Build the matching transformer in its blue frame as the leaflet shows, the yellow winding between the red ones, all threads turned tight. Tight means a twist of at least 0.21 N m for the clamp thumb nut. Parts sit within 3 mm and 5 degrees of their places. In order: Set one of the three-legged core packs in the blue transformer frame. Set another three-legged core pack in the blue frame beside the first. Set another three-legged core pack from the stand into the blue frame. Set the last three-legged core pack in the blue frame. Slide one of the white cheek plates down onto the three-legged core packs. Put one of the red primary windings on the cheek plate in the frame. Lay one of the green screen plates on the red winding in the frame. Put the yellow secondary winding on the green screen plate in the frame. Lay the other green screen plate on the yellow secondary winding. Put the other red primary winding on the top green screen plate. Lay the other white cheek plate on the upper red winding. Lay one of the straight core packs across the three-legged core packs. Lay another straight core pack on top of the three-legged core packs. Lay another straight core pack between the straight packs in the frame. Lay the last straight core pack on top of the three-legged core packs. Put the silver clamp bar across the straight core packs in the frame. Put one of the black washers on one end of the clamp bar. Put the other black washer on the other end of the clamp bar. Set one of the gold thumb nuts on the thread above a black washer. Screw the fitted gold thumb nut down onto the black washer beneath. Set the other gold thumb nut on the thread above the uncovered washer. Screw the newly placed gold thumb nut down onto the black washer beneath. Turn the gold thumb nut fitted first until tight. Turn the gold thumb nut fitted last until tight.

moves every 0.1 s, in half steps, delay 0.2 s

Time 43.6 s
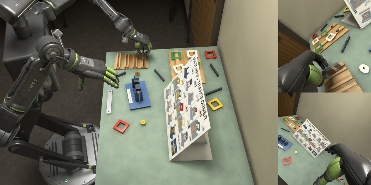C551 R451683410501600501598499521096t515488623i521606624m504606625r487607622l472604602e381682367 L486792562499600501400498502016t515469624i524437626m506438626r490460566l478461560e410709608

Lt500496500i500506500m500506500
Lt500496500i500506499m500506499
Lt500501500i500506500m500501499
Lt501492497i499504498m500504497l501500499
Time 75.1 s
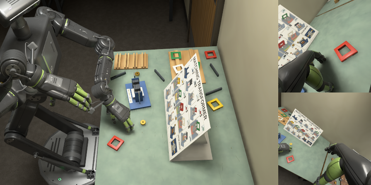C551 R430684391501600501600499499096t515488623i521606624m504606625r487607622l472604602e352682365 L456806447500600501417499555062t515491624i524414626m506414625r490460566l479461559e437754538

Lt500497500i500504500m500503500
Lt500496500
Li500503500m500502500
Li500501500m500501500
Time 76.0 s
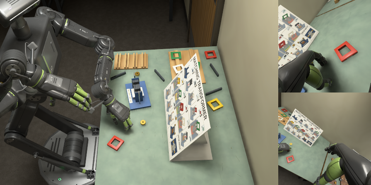C551 R430684391501600501600499499096t515488623i521606624m504606625r487607622l472604602e352682365 L456805448500600501417499555047t515484624i523422626m506423625r490460566l479461559e438754539

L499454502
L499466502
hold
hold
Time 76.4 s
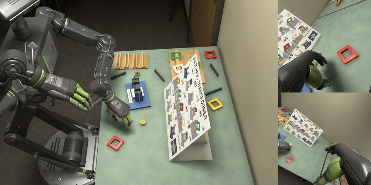C551 R430684391501600501600499499096t515488623i521606624m504606625r487607622l472604602e352682365 L456797447500600501417500555047t515484624i523422626m506423625r490460566l479461559e439751538

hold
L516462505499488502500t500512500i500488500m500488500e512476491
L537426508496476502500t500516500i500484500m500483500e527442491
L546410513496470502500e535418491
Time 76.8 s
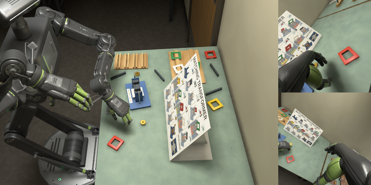C551 R430684391501600501600499499096t515488623i521606624m504606625r487607622l472604602e352682365 L457796448499600501416499555047t515484624i523422626m506422625r490460566l479461559e440749538

L545416520496466502500m500493500e529420495
L547424534496464502500e524424505
L549434548496464502500e517442518
L548446562496464499500e511460531
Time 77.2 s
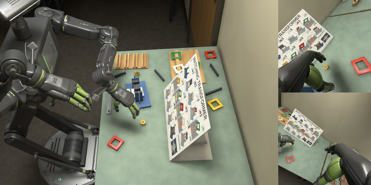C551 R430684391501600501600499499096t515488623i521606624m504606625r487607622l472604602e352682366 L467778450498600497406499533078t515500624i524407626m506406625r490460566l479461559e447733538

L545462575496464499500
L542476583494464501500
L540488586496464502500
L539496588497464500500
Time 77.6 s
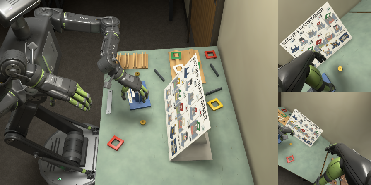C551 R430684391501600501600499499096t515488623i521606624m504606625r487607622l472604602e352682366 L477768464499600494400500507079t515500624i524407626m506406625r490460566l479461559e448727548

L537498589496464499500
L535498590496464499500e493502552
L535498590496464499500e492498550
L535498590497464498500e490500545
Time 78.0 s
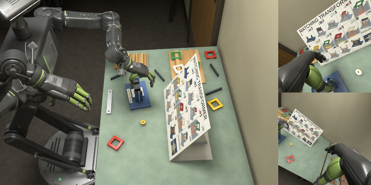C551 R430684391501600501600499499096t515488623i521606624m504606625r487607622l472604602e352682365 L486767482501600490402499480079t515500624i524407626m506406625r490460566l479461559e447729559

L533500588497464498500e489502544
L533498588497464498500e488500541
L536498588497464498500e488500539
L536498588495464496500e488500536
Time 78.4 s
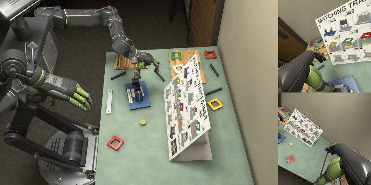C551 R430683391501600501600499499096t515488623i521606624m504606625r487607622l472604602e352682365 L494768501505599488411500455079t515500624i524407626m506406625r490460566l479461559e444729569

L536498588495464496500
L535498590497464498500
L535498590497464498500
L535500590498464496500
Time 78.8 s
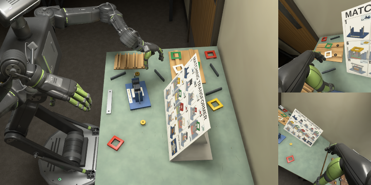C551 R430684391501600501600499499096t515488623i521606624m504606625r487607622l472604602e352682365 L502767520511599487426500432079t515500624i524407626m506406625r490460566l479461559e442729577

L534498587498464496500e491492521
L534498587498464496500
L534498587499464494500
L533502588499464494500
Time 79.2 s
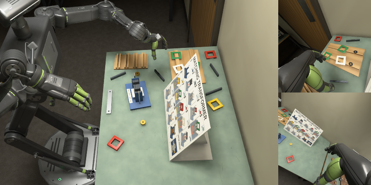C551 R430683391501600501600499499096t515488623i521606624m504606625r487607622l472604602e352683365 L510767539516598489447500415079t515500624i524407626m506406625r490460566l479461559e440728581

L529508588498464496500
L520524586499464494500
L506542578499464494500
L486558557499464494500e488524509
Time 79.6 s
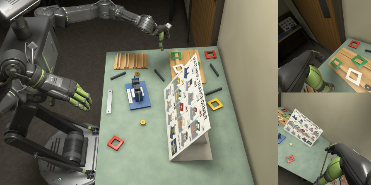C551 R430683391501600501600499499096t515488623i521606624m504606625r487607622l472604602e352683365 L518769557522597494471500404079t515500624i524407626m506406625r490460566l479461559e439729583

L469572537499464494500e488530506
L455580516499468494500
L452578501501474496500
L468546498501484498500
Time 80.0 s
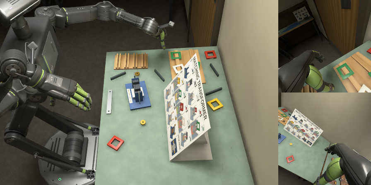C551 R430683391501600501600499499096t515488623i521606624m504606625r487607622l472604602e352683365 L514783568527596500497500400079t515500624i524407626m506406625r490460566l479461559e436736584

L487516497
L497498500
hold
hold
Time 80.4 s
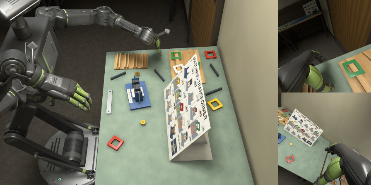C551 R430683391501600501600499499096t515488623i521606624m504606625r487607622l472604602e352683365 L509791568528596503507501400079t515500624i523407626m506406625r490460566l479461559e434740584

hold
B502499500
B510498500
B520496501
B531494501
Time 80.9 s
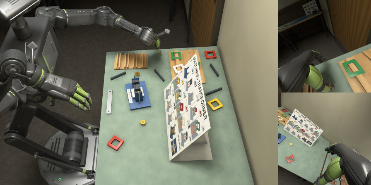C551 R430683391501600501600499499096t515488623i521606624m504606625r487607622l472604602e354683365 L509791568528596503507501400079t515500624i523407626m506406625r490460566l479461559e436740584

B540492501
B548491501
B552490502
B555489502
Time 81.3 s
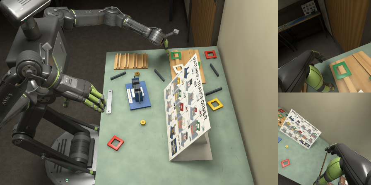C551 R448683388501600501600499499096t515488623i521606624m504606625r487607622l472604602e370682362 L526791565528596503507501400079t515500624i523407626m506406625r490460566l479461559e452740580

B554489502
B552490501
B548491501
B541492501
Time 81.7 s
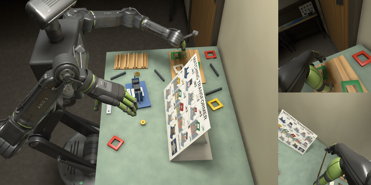C551 R472684383501600501600499500096t515488623i521606624m504606625r487607622l472604602e394683357 L549791561527596503508501400079t515500624i523407626m506406625r490460566l479461559e475740576

B533493501
B523495501
B513497501
hold
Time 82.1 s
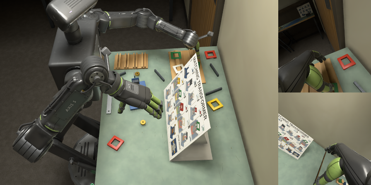C551 R488684380500600501600500500096t515488623i521606624m504606625r487607622l472604602e409683354 L564791558527596503508501400079t515500624i523407626m506406625r490460566l479461559e489740574

hold
hold
hold
hold
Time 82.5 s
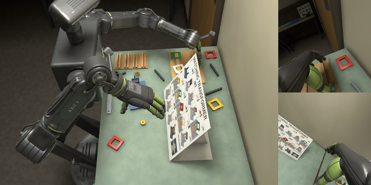C551 R487683381501600501600499500096t515488623i521606624m504606625r487607622l472604602e410683354 L564791558528596503508501400079t515500624i523407626m506406625r490460566l479461559e490740574

hold
hold
hold
hold
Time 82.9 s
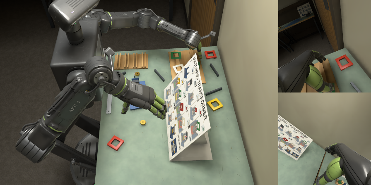C551 R488684380501600501600499500096t515488623i521606624m504606625r487607622l472604602e410682354 L565791558527596503508501400079t515500624i523407626m506406625r490460566l479461559e490740573

hold
L533506520
L566512538
L580514547
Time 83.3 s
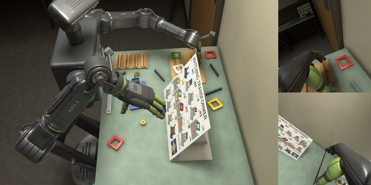C551 R488683380501600501600499500096t515488623i521606624m504606625r487607622l472604602e410683354 L567792560528596503508501400079t515500624i523407626m506406625r490460566l479461559e491740572

L574514542
L545506527
hold
L499496504
